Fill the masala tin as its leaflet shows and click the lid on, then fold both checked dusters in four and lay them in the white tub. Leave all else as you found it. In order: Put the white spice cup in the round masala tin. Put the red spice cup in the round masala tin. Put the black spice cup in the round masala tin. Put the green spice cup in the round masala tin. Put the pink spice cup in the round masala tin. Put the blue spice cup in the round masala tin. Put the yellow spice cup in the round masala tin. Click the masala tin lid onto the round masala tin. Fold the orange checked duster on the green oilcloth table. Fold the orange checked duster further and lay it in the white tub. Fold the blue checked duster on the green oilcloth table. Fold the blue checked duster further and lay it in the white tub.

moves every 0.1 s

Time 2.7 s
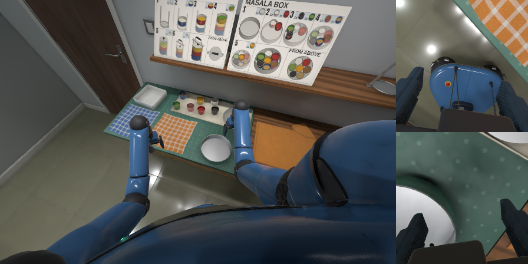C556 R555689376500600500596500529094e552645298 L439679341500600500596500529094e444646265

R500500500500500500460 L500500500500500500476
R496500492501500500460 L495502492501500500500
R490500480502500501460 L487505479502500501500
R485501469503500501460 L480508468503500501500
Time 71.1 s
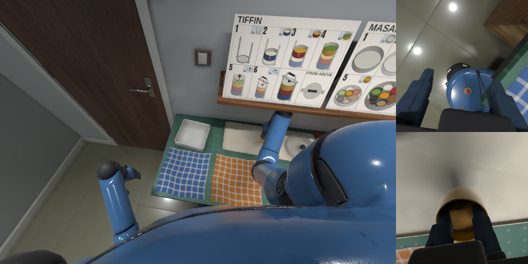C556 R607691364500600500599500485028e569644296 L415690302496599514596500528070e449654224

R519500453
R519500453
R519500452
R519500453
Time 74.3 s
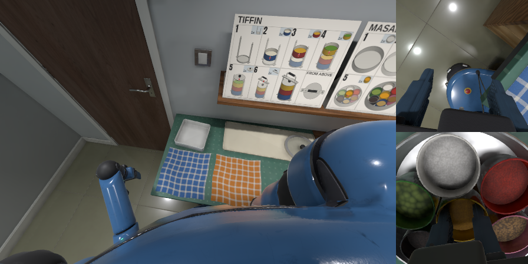C556 R640705284500600500599500485027e564653263 L415690302496599514596500528070e449654224

R500500500500500500490
R500500500500500500495
hold
hold
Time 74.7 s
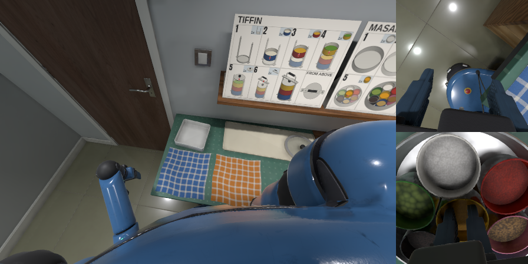C556 R640705284500600500599500485016e563653263 L415690302496599514596500528070e449654224

hold
hold
hold
R500483501
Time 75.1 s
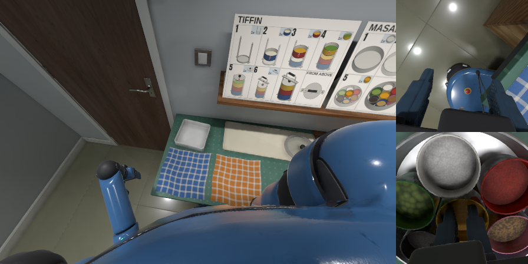C556 R640704284500600500599500485016e563653263 L415690302496599514596500528070e449654224

R499468506500500500530
R498473524
R497487542500499500500
R496496551500498500500
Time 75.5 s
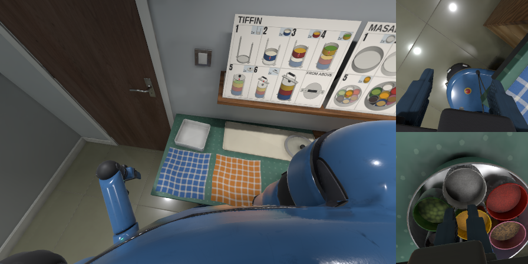C556 R639695297501600500599499486016e566652266 L415690303496599514596500528070e449654224

R496499553
R496500554500499501500
R496501554500498501500
R496501553501498500500
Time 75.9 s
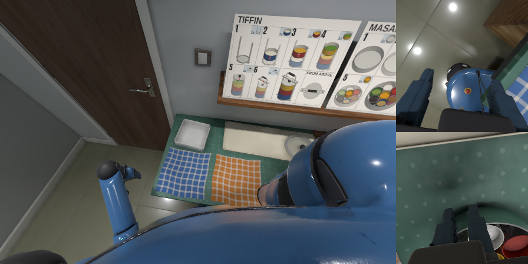C556 R637695321500600499599500489026e572650275 L415690302496599514596500528070e449654224

R496500553501498500500
R496500554
R496500554501499500500
R497501553501498500500
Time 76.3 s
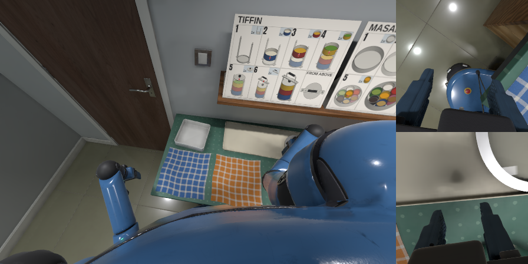C556 R636695342500600499600500490046e578645287 L415690302496599514596500528070e449654224

R497501553501498500500
R496500552501498500500
R496499550
R497500540
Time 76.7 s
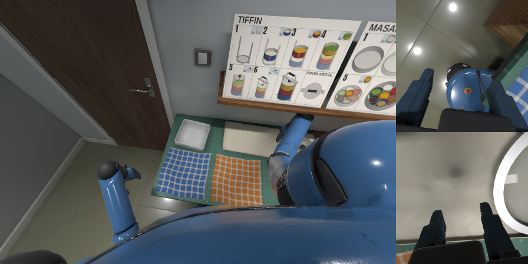C556 R633696367500600499600500493046e584636302 L415690302496599514596500528070e449654224

R498500529501499500500
R499499515
hold
hold
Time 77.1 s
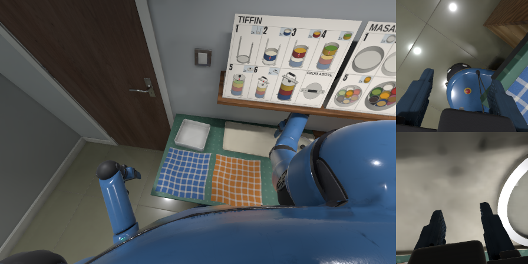C556 R633696373500600500600500494046e586631308 L415690302496599514596500528070e449654224

hold
hold
B499498498
B496490493
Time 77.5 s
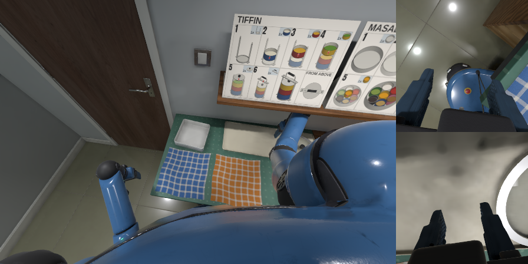C556 R634695372500600500600500494046e586631308 L415690302496599514596500528070e449654224

B491480486
B486473481
B484470478
B485470478
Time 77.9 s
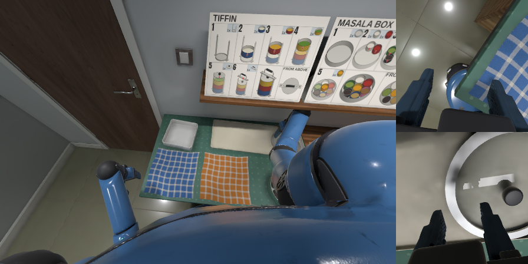C556 R633696372500600500600500494046e582631309 L414690302496599514596500528070e446654224

B488475482
R497498501 B492485489
hold
hold
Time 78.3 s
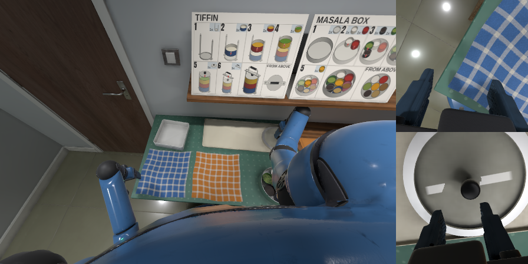C556 R633696373499600500600501494046e585631308 L414690303496599514596500528070e448654224

hold
hold
hold
hold
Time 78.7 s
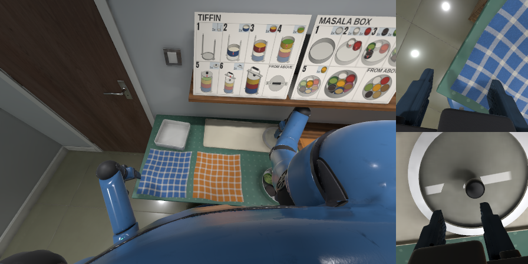C556 R633696373500600500600500494046e586631308 L415690302496599514596500528070e449654224

hold
hold
hold
hold
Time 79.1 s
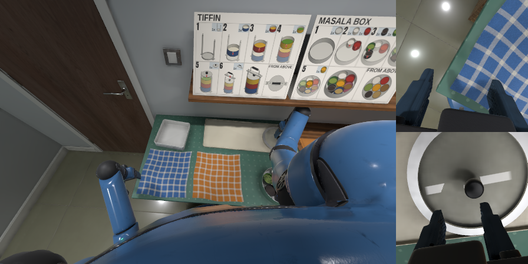C556 R633696373500600500600500494046e587631308 L415690302496599514596500528070e450654224

R509506506
R516513512
R514519510
R507522506
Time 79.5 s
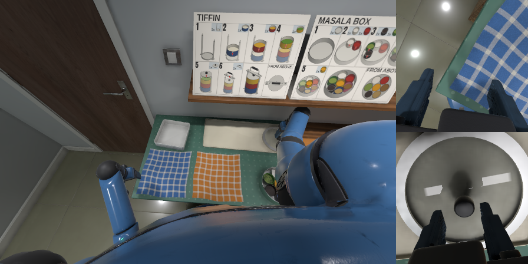C556 R638702376499600500600501494046e591623314 L414690302496599514596500528070e449654224

R502521502
R500518500
R500510499
R500502500
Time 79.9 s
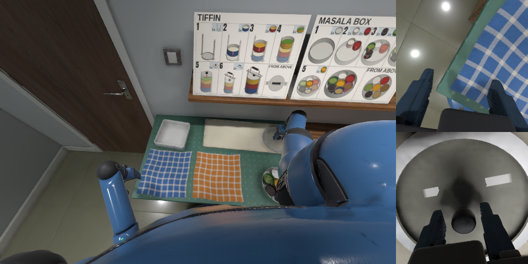C556 R638708377500600500600500494046e595616319 L415690302496599514596500528070e449654224

hold
R500501500500500500468
R500500500
hold
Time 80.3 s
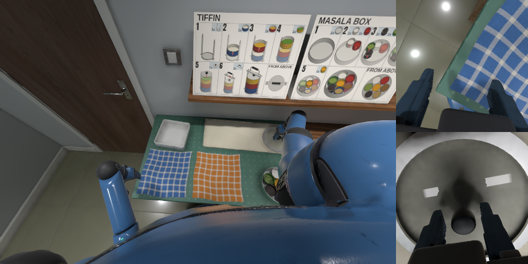C556 R638709377500600500600500494042e595615319 L415690302496599514596500528070e449654224

hold
hold
hold
hold
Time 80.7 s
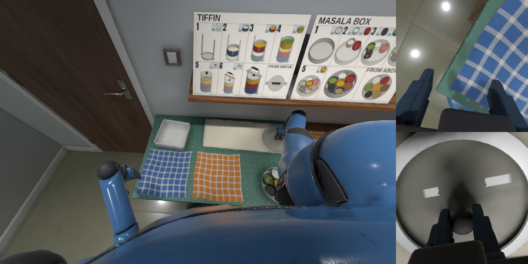C556 R638709377500600500600500494027e595616319 L415690302496599514596500528070e449654224

hold
R500489500
R500478499
R499473497
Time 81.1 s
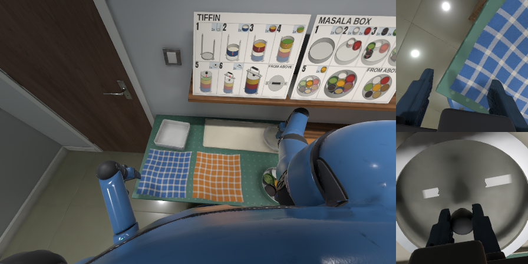C556 R638703376500600500600500494027e592621315 L415690302496599514596500528070e449654224

R496474488
R493476479
R491481471
R488490462
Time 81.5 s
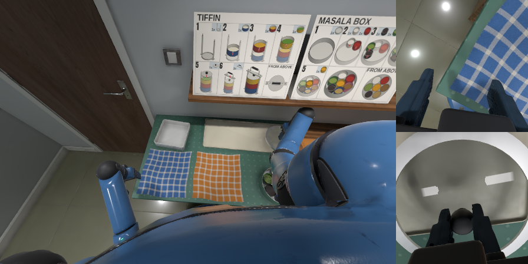C556 R635693366500600501600500494027e586633305 L415690302496599514596500528070e449654224

R485497454499500500500
R484500450
R484501450
R484501450
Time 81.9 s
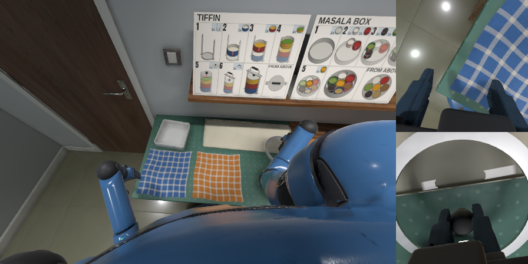C556 R628693345500600500600500494027e576645288 L415690302496599514596500528070e449654224

R485500451
R485501451
R485501451
R484501450
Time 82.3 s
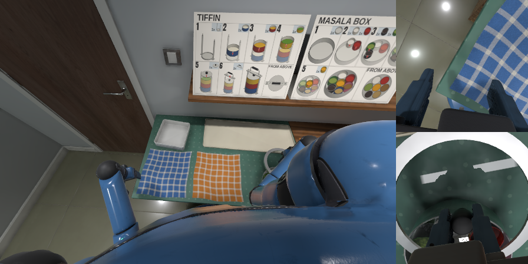C556 R621693323500600500600500494027e564652273 L415690302496599514596500528070e449654224

R484500450
R485500452
R487501457
R489501466
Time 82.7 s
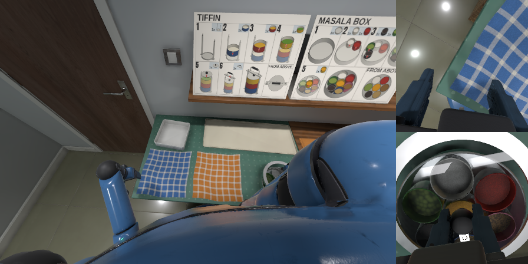C556 R615693303500600500600500494027e552654261 L415690303496599514596500528070e449654224

R493501477
R497500490
R500500498
hold
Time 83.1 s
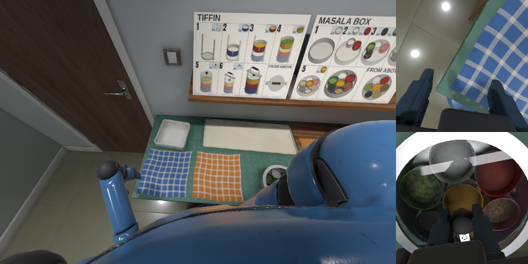C556 R614694299500600500600500494027e548654258 L415690302496599514596500528070e449654224

hold
hold
R500506500
R500513500
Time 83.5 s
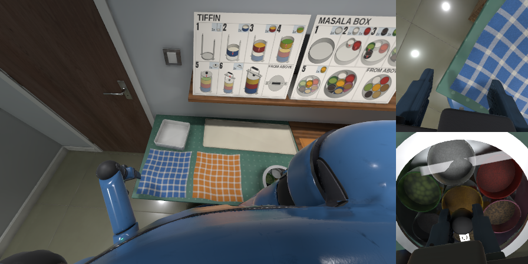C556 R614696299500600500600500494027e548654258 L415690303496599514596500528070e449654224

R500512500
R500507500
R500505500
R500506500
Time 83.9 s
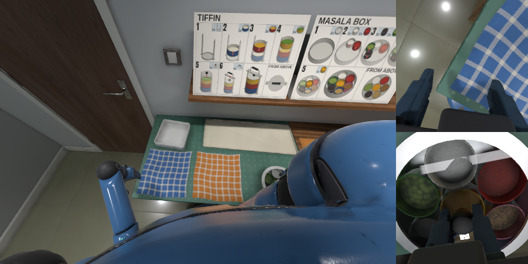C556 R614698299500600500600500494027e548654258 L415690303496599514596500528070e449654224

R500508500
R500510500
R500510500
hold
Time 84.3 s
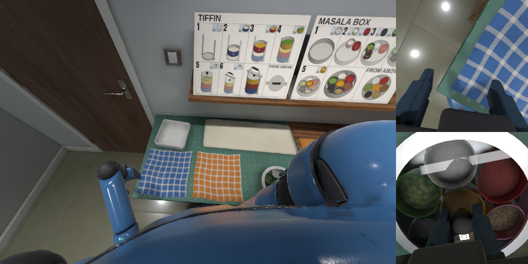C556 R615699300500600500600500494027e548654258 L415690303496599514596500528070e450654225

hold
R500507500
R500504500
R500501500
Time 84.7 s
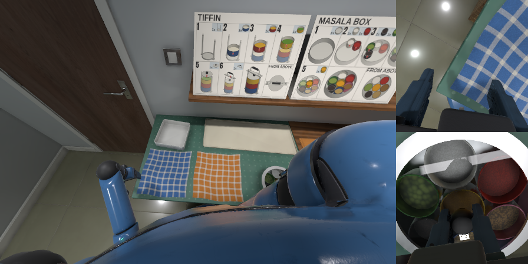C556 R614699299500600500600500494027e547654258 L415690303496599514596500528070e449654224

R500498500
R500497500
hold
hold
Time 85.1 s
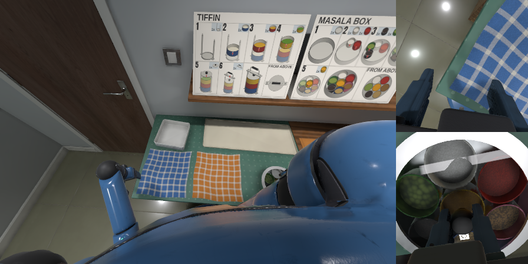C556 R614698299500600500600500494027e547654257 L415690302496599514596500528070e449654224

R500499500
R500502500500499500519
hold
hold
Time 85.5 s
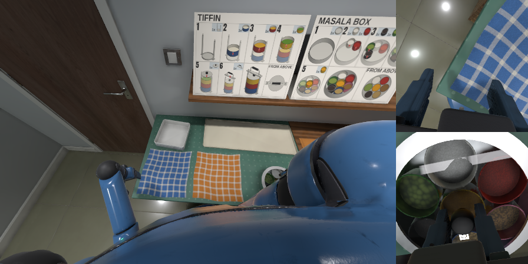C556 R614699299500600500600500494040e547654258 L415690303496599514596500528070e449654224

hold
hold
hold
hold
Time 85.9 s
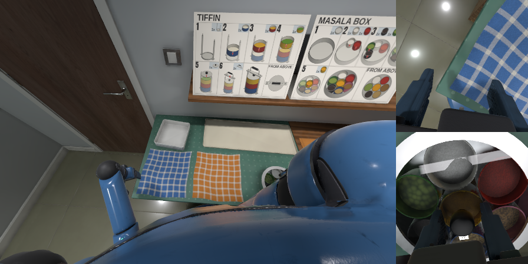C556 R614699299500600500600500495046e547654258 L415690302496599514596500528070e449654224

hold
R499484501 L505500504
R495470505500500500524 L510499509499499500500
R484475518500498500500 L513499513
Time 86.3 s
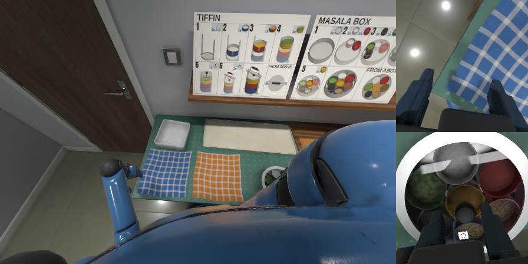C556 R612691301501600500600499495046e548654258 L417690305496599513596500529070e448654225

R471488531500496501500 L515499516499499499500
R464496536500495501500 L518500517499498499500
R462499537500495501500 L519500517499498499500
R461500535500495501500 L519499518498499499500
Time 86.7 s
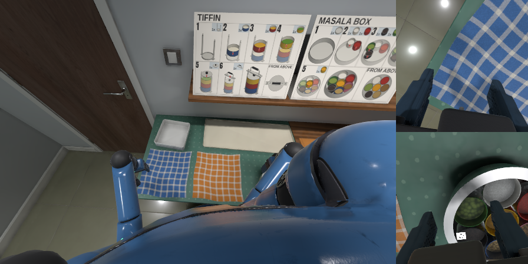C556 R597689316500600499600500502070e548654257 L425690313496599511595500532070e447654230

R459500533501495501500 L519498518498499499500
R456500529501495501500 L519499518499498499500
R453499524501495500500 L519499518499498499500
R450499519500495500500 L519499517499499499500
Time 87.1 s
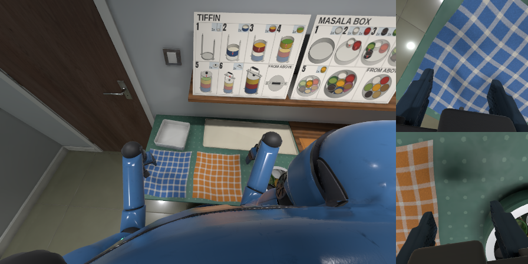C556 R577689328501600500599499510070e549654257 L434689321497600509594500534070e445653238

R449500515500495501500 L518499517499499499500
R449500511501495501500 L518499518499498499500
R448500507501495501500 L519499518499498499500
R447500503500495501500 L520499518499499499500
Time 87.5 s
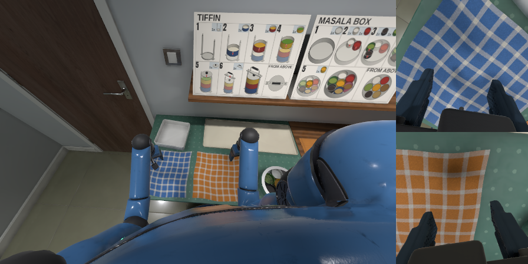C556 R554689332501600500598499518070e550654256 L442689329498600507593500536070e446652247

R447500499500495501500 L519498518499499499500
R447500494500495501500 L519498518498498499500
R448499489500495501500 L519499518
R450499484500495501500 L519499518499499500500
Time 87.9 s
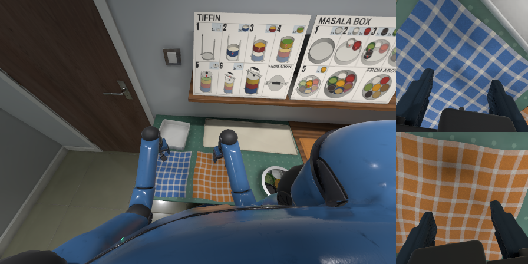C556 R532688329501600500597499525070e551654255 L451689337498600504592500538070e448650256

R451500480500495501500 L519499517499499499500
R453500475500495501500 L519499517499498499500
R456500471500495501500 L519499518499498499500
R459500467499494501500 L518498518499499499500
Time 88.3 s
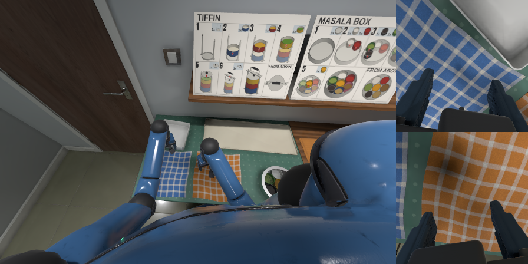C556 R514688319501600501595499531070e554654254 L458689344499600502591500540070e451646265

R461500465499494502500 L517499516499499499500
R463500463499495501500 L515499514499499500500
R466500462499495501500 L513499512499499500500
R473500468500496501500 L510499509
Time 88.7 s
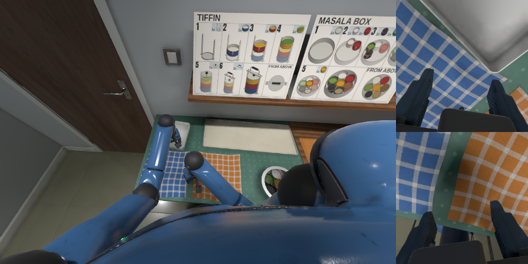C556 R496688301500600501592500540070e556653255 L465688351500600500591500542070e453642272

R481500476500497501500 L507499506500499499500
R490500487 L504499503
L501499501500500500500
R499500499499500500500 L500500500
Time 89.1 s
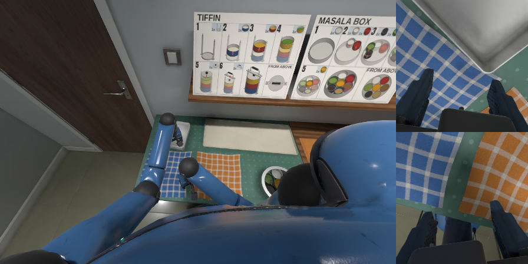C556 R493688297500600501591500542070e557653255 L467688352500600500591500543070e454641274

R500500500
hold
L500499500
R500495499e500495500 L500494500e500495500
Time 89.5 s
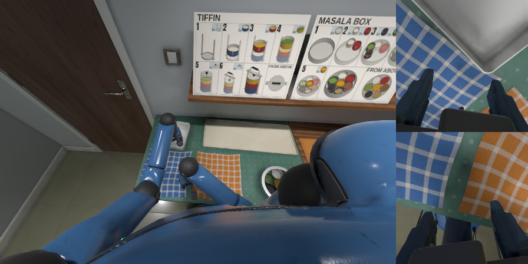C556 R493688297500600500591500542070e557654255 L467688352500600500591500542070e454641274

R500486499e500486500 L500486500e500487500
R500479500e500480500 L500479500e500480500
R500476500e499479500 L500476500e500479500
R500476500e499480501 L500476500e500480500
